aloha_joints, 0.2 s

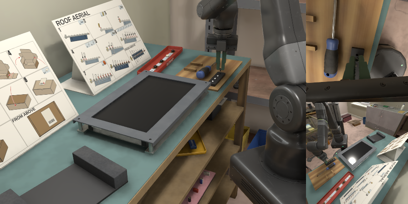R joints 0 36 87 0 57 -144, 547 -67 49, 0 1 -100, -59 -81 -1, 7. Torso joints 354. Base. Camera -507 599 549, 83 -30 -47, -36 -93 -4
[0.005, 0.624, 1.525, 0.006, 0.987, -2.518, 0.07, 0.354, 0.000, 0.000, 0.000]

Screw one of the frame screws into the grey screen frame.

[-0.032, 0.557, 1.551, 0.005, 1.029, -2.576, 0.05, 0.354, 0.000, 0.000, 0.000]
